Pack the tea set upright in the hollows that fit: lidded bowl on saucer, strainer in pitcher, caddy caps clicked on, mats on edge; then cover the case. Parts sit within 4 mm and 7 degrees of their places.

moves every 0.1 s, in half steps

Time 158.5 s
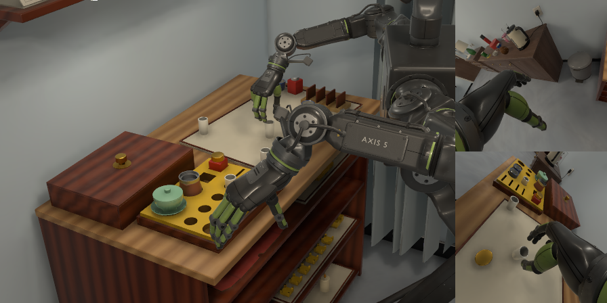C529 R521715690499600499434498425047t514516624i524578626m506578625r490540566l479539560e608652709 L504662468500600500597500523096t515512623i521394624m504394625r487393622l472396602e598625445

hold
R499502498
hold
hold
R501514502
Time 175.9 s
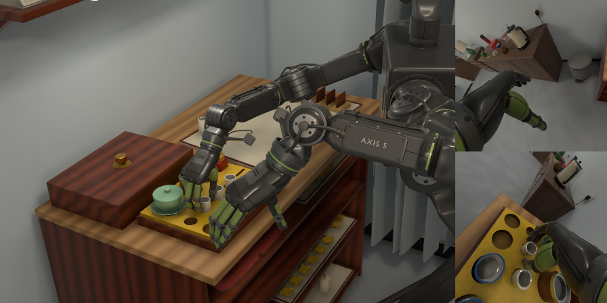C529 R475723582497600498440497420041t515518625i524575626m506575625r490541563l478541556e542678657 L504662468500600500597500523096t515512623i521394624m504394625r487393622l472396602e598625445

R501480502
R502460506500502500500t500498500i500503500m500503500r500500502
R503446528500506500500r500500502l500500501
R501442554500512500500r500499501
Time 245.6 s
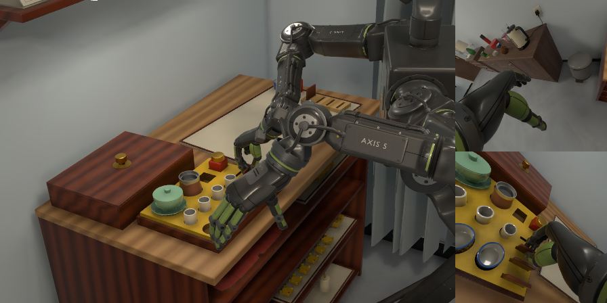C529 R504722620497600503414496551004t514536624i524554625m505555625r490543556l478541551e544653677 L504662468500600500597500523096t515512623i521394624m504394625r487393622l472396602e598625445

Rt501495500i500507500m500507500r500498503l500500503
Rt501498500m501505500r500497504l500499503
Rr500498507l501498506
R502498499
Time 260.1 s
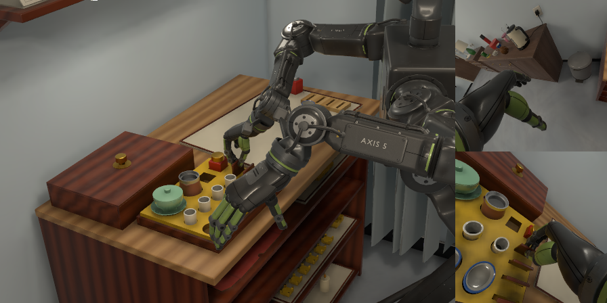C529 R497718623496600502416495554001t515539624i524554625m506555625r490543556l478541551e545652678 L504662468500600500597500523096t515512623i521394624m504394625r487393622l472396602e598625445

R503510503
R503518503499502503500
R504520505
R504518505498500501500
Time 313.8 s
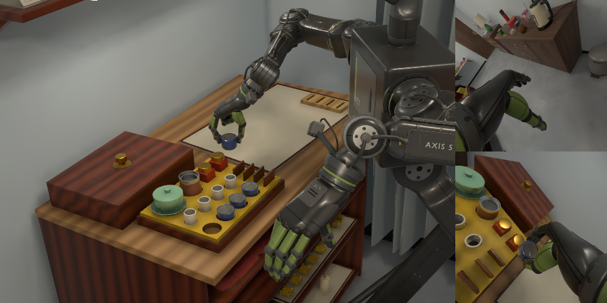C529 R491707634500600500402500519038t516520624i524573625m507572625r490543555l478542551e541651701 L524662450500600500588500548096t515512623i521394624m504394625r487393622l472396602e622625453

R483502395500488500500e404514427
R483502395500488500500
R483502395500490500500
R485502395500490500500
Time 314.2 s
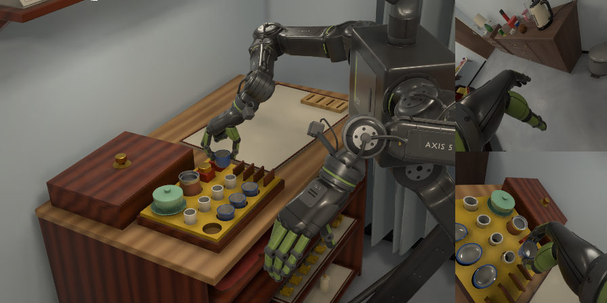C529 R487707611500600501401500511038t516520624i524573625m507572625r490543555l478542551e522655684 L524662450500600500588500548096t515512623i521394624m504394625r487393622l472396602e622624453

R485502395498488500500
R485502395498488500500e445502407
R487502397500490500500e451498404
R489500398500490502500e461500404
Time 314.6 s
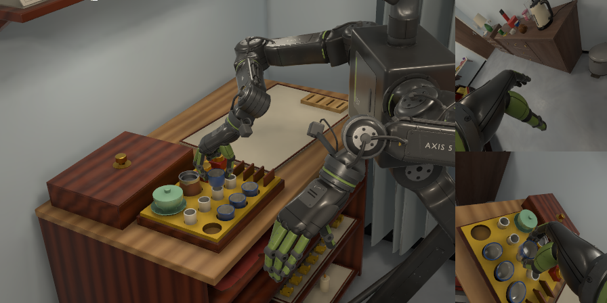C529 R484707590500600501400500504038t516520624i524573625m507572625r490543555l478542551e510658663 L524662449500600500588500548096t515512623i521394624m504394625r487393622l472396602e622625453

R489500398498490502500e469498407
R489502402498490500500
R492510416498490500500t500514498
R495520434498492502500
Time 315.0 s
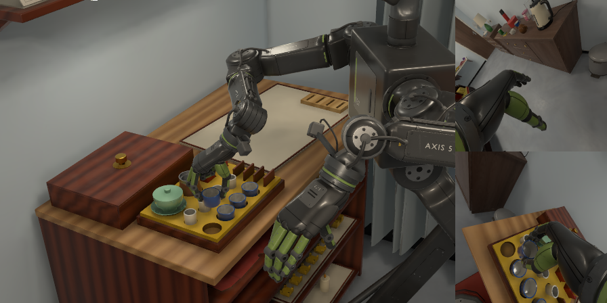C529 R481708565500600501400500495038t516520624i524573625m507572625r490543555l478542551e505659644 L524662449500600500588500548096t515512623i521394624m504394625r487393622l472396602e622625452

R498538464
R501552490
R502546500
R502532502
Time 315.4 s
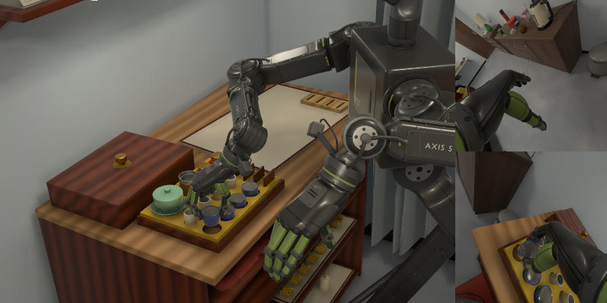C529 R480717560500600500400500494038t515520624i524572625m507572625r490543555l478542551e506664639 L524662450500600500588500548096t515512623i521394624m504394625r487393622l472396602e622625453

R502518502
Re498490498
hold
hold
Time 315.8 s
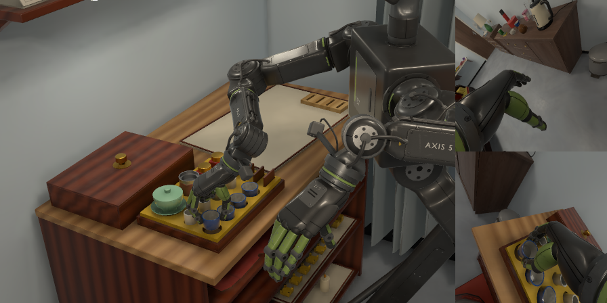C529 R480719560499600500400499494038t515520624i524572625m507572625r490543555l478542551e506664639 L524662449500600500588500548096t515512623i521394624m504394625r487393622l472396602e622624453

hold
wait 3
R502500504
hold
R502500504
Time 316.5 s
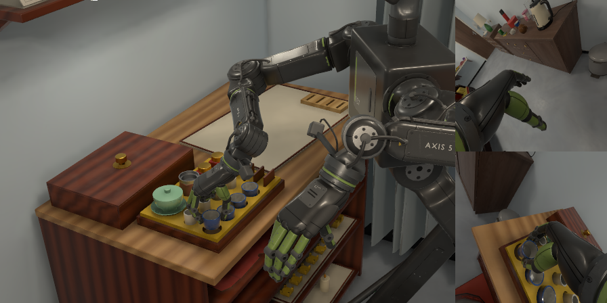C529 R480719560499600500400499494038t515520624i524572625m507572625r490543555l478542551e506664639 L524662449500600500588500548096t515512623i521394624m504394625r487393622l472396602e622624453

hold
R502500502
hold
R502502500
R500508500
R500514500
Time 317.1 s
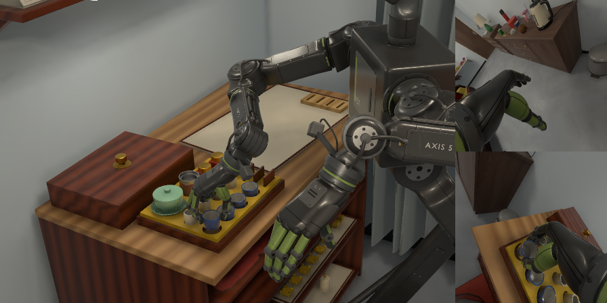C529 R480719560499600500400499494038t515520624i524572625m507572625r490543555l478542551e506665639 L524662449500600500588500548096t515512623i521394624m504394625r487393622l472396602e622624453

R502518500i498492498
R502518502
R502520502
R502516502
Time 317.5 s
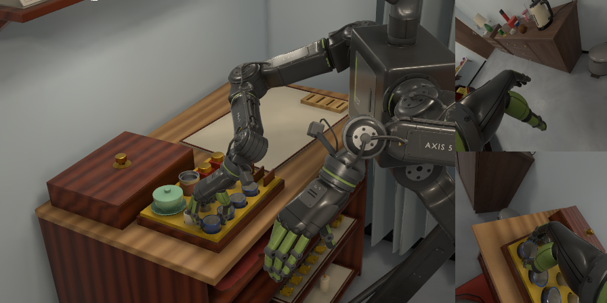C529 R480723560500600500400500494038t515519624i523572625m507572625r490543555l478542551e506667638 L524662449500600500588500548096t515512623i521394624m504394625r487393622l472396602e622624453

R502508502
hold
hold
Rt501508499i500496499m500497499
Rt500501500i500499500m500499500
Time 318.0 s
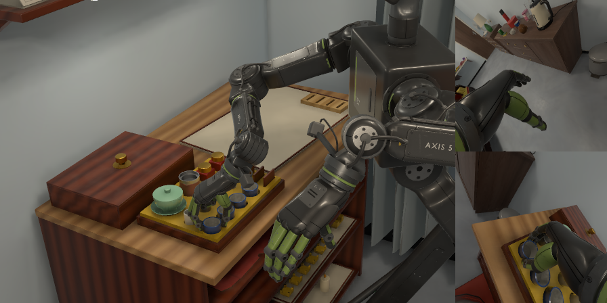C529 R481724560499600500400499494038t515519624i523572625m507572625r490543555l478542551e507667638 L524662449500600500588500548096t515512623i521394624m504394625r487393622l472396602e622624453

Rt500498500i500502500m500502500
Rt500496500i500504500m500504500
Rt500493500i500508500m500508500r500499502l500499501
Rt500495500m500507500r500499504l500499502
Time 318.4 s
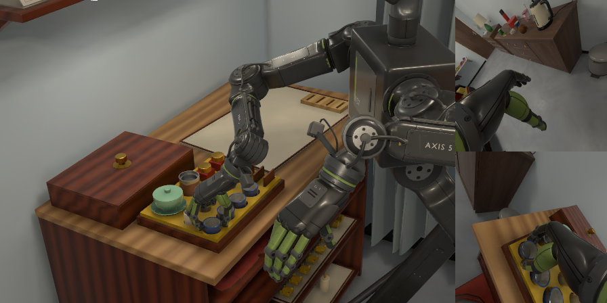C529 R481724560499600500400499494048t515514625i523577625m507577625r490542556l478542551e507667638 L524662449500600500588500548096t515512623i521394624m504394625r487393622l472396602e622624453

Rr500498508l501498505
Rr500499506l501499503
R500496502t500501500l501499505
R502484502r500500502
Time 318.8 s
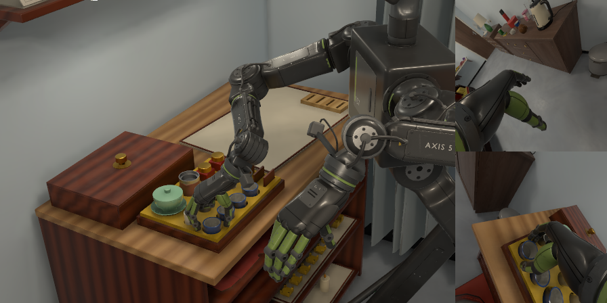C529 R480724560499600500400499494054t515512625i523581625m507581625r490540563l479540556e507667639 L524662449500600500588500548096t515512623i521394624m504394625r487393622l472396602e622624453

R502474502r500500502l501499503
R502474502r500500502l500500502
R502484500500500498500l500500501
R502494502l500500501
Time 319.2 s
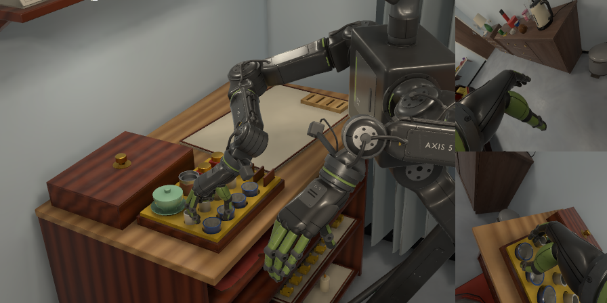C529 R481719560500600500400500494053t515513625i523581625m507581625r490540566l479539559e506665639 L524662449500600500588500548096t515512623i521394624m504394625r487393622l472396602e622624453

hold
hold
hold
Rt500498500i500503501m499496499
Rt500491501i498511502m498480490
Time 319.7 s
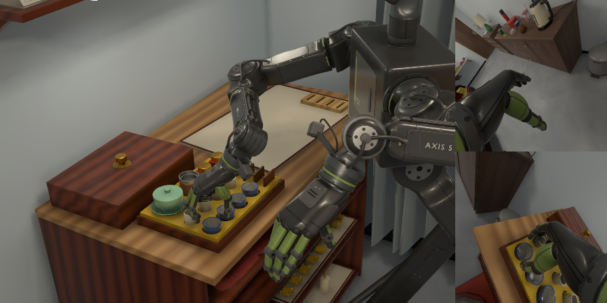C529 R481718560500600500400500494054t515512625i523582625m506580625r490540566l479539560e506665639 L524662449500600500588500548096t515512623i521394624m504394625r487393622l472396602e622624453

Rt500482500i495518500m499467471
Rt500479498i494518498m500472462
Rt500485498i494512497m502485464
hold
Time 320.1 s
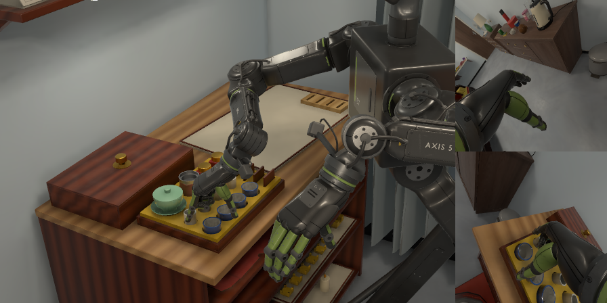C529 R481718560500600500400500494070t515489623i516604624m506544580r490540566l479539560e506665639 L524662449500600500588500548096t515512623i521394624m504394625r487393622l472396602e622624453

hold
Rm500500497
Rm500500498
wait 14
R502480502
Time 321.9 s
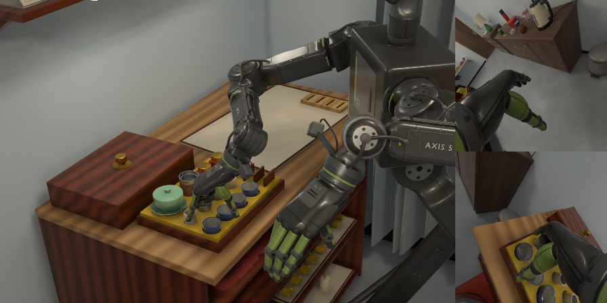C529 R481718560500600500400500494070t515488623i515603625m506544574r490540566l479539560e506665639 L524662449500600500588500548096t515512623i521394624m504394625r487393622l472396602e622624453

R498458504t500510502i500494501e490466500
R489436515t500516501i500488501
R477426527t500515498i500490500
R456440548500504500500t500510494i500494498
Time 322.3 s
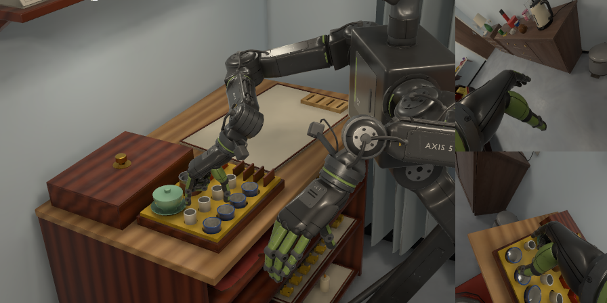C529 R478705563500600500400500494049t515503624i515591626m506544574r490540566l479539560e504657642 L524662449500600500588500548096t515512623i521394624m504394625r487393622l472396602e622625453

R437464567500506500500t500510487i500492488
R428484576500506500500t501510485i501489482
R428498578500506500500t500504491i501491485e508482550
R428502578500506502500t500503495i500497493
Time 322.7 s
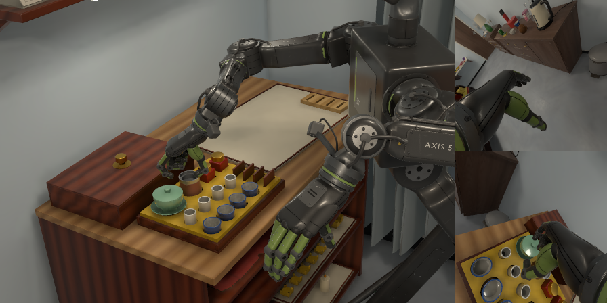C529 R462701578500600500400500498031t516515609i516578609m506544574r490540566l479539560e506654654 L524662450500600500588500548096t515512623i521394624m504394625r487393622l472396602e622625453

R428500578500506502500t499502499i499500501
R428500578500506502500t500506498i500497500m500500498r500500498l500500498
R426500580498506502500t500501500i501498499m499500500r500499500l501500500
R428502580498506502500t500503499i501495497m500500499r500500499l500500499e507488524
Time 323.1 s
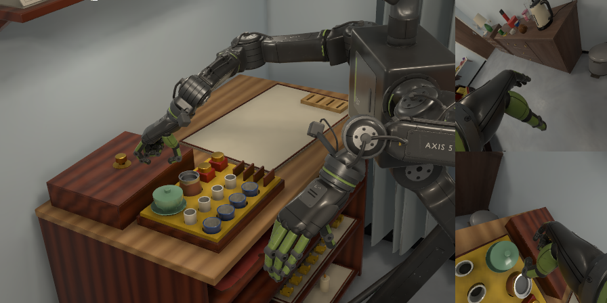C529 R445700595499600500400499503026t516518607i516576608m506544573r490540565l479539559e508653662 L524662449500600500588500548096t515512623i521394624m504394625r487393622l472396602e622625453

R428502578500506500500t500498500i500502500m500500501r500500501l500500501
R426500578500506502500
R430502578500506502500
R434502573500506502500
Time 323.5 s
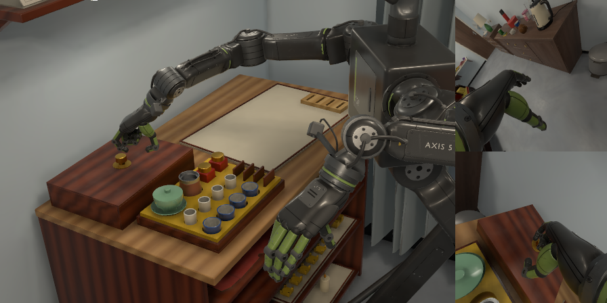C529 R429700612499600500400499507028t516517607i516577608m506544574r490540566l478539560e509652664 L524662449500600500588500548096t515512623i521394624m504394625r487393622l472396602e622624453

R439502565500506502500
R449502557
R460504544500502502500
R477514527500502502500
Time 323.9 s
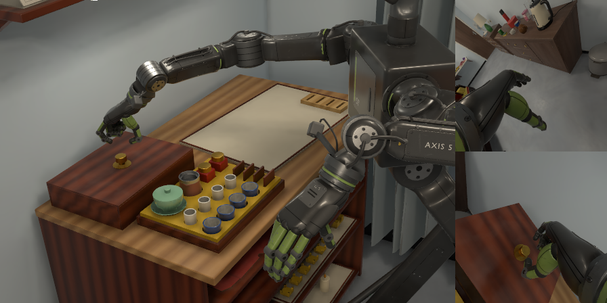C529 R417700623499600500401499510029t516517607i516577608m506544574r490540566l478539560e508652661 L524662449500600500588500548096t515512623i521394624m504394625r487393622l472396602e622624453

R491520514
R496514506
hold
R502502502
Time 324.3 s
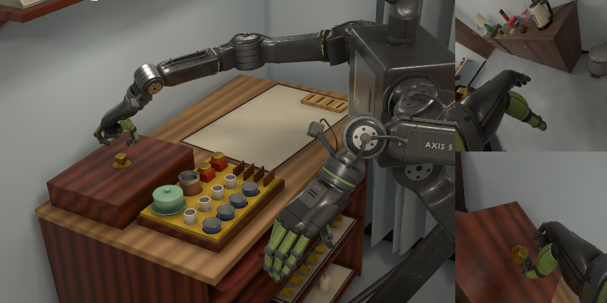C529 R415703626499600501401498511029t516517607i516577608m506544574r490540566l478539560e507653660 L524662449500600500588500548096t515512623i521394624m504394625r487393622l472396602e622624453

hold
hold
hold
R502518502
R502534502500502500500
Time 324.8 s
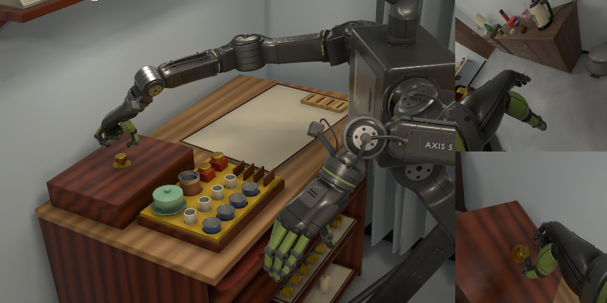C529 R415705626498600501401498511029t516517607i516577608m506544574r490540566l478539560e508654660 L524662449500600500588500548096t515512623i521394624m504394625r487393622l472396602e622624453

R502544502e500508494
R502544504
R502536504
R502528502t501506500i500495500
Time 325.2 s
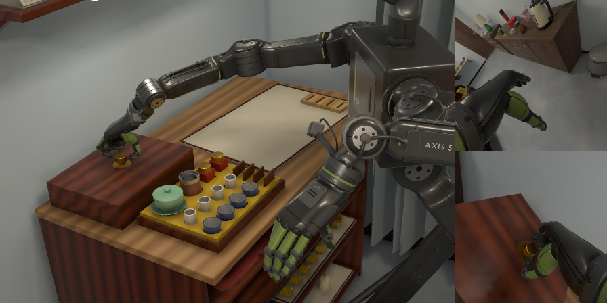C529 R415714626499600501401499512029t516517607i516577608m506544574r490540566l478539560e508657659 L524662449500600500588500548096t515512623i521394624m504394625r487393622l472396602e622625453

R502524502
R502518502t501505499i501495499
R502512502i501495500
Ri501495500
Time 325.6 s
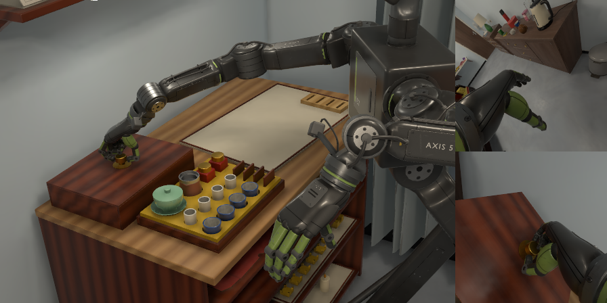C529 R415716626498600501401498512019t517523606i517571607m506544573r490540566l478539560e508658658 L524662449500600500588500548096t515512623i521394624m504394625r487393622l472396602e622625453

Ri500495500
Rt499496500i500495500
Rt500499500i500499500
Rt500505499i501496498m500500501r500500499l500500499
Rt501511498i502492496m500500498r500500497l501500497
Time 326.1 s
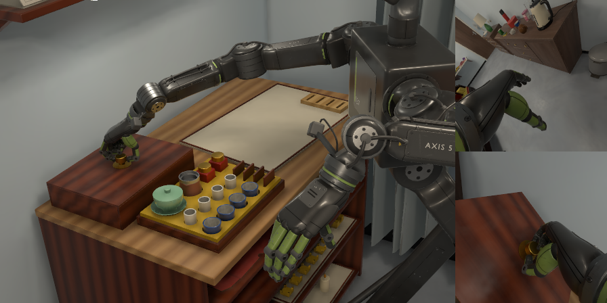C529 R415716626498600501401498512016t517524606i518566607m506544572r490540565l478539559e508659658 L524662449500600500588500548096t515512623i521394624m504394625r487393622l472396602e622625453

Rt501512497i502489495m500500497
Rm500500497r500500497l501501497
Rt501512496i501488495m500500497r500500497
Rm500500497l500500498
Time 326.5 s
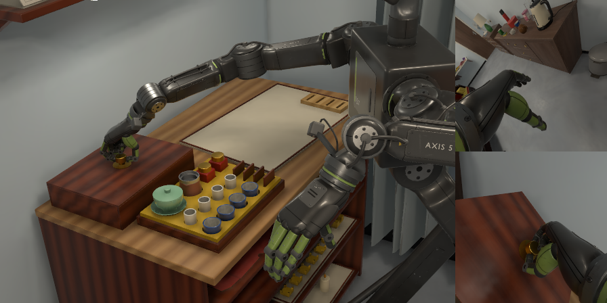C529 R415716626498600500401498512014t517526606i517566607m506544568r490540561l479540555e508659658 L524662449500600500588500548096t515512623i521394624m504394625r487393622l472396602e622625453

R502504502t501511497m500500497r500500497l500500498
R502498502m500500497l500500498
R502492502i502488495m500500497r500501497l500501498
R500486502
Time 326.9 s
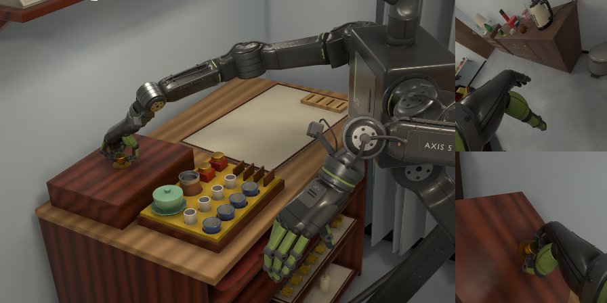C529 R415716626499600501401499512014t517526607i517566608m506544564r490541558l478541553e508658658 L524662449500600500588500548096t515512623i521394624m504394625r487393622l472396602e622625453

R500470502i502487494m500501499l500501498
R502454502t501511495m500501499r500501499
R502440500
R502436500
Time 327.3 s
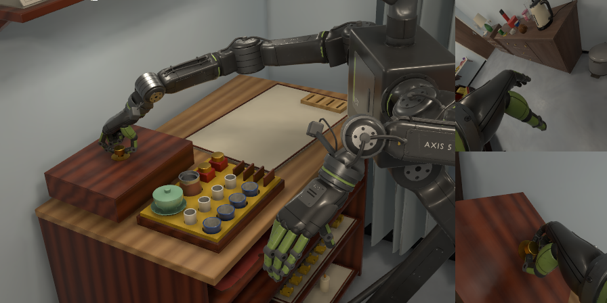C529 R415708626499600501401499512014t517526607i517566609m506545563r490542557l478541551e508655660 L524662450500600500588500548096t515512623i521394624m504394625r487393622l472396602e622625453

R502446500r499501499
R502464500
R502482502
hold
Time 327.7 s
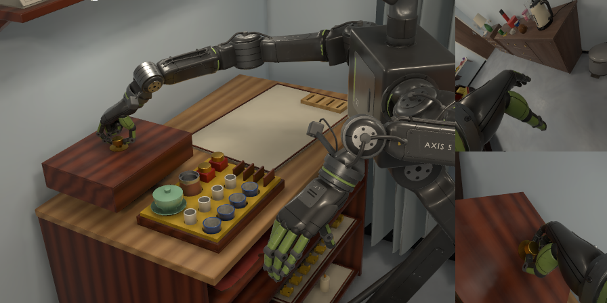C529 R415702626499600501401499512014t517526607i517566609m506545563r490542556l478541551e507652660 L524662450500600500588500548096t515512623i521394624m504394625r487393622l472396602e622625453

hold
hold
hold
hold
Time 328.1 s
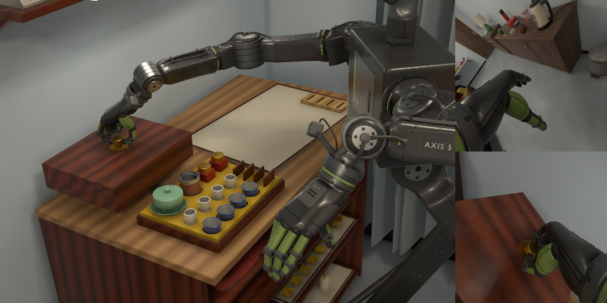C529 R415702626499600501401499512014t517526607i517566609m506545563r490542556l478541551e508652660 L524662450500600500588500548096t515512623i521394624m504394625r487393622l472396602e622625453

hold
R504494500
hold
hold
hold
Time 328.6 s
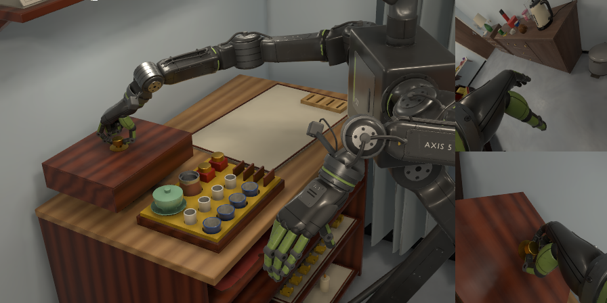C529 R415702626499600501401499512014t517526607i517566609m506545563r490542556l478541551e508652660 L524662450500600500588500548096t515512623i521394624m504394625r487393622l472396602e622625453

R502478502
R502462502
R504444500498500502500e498470504
R506436500e498464504
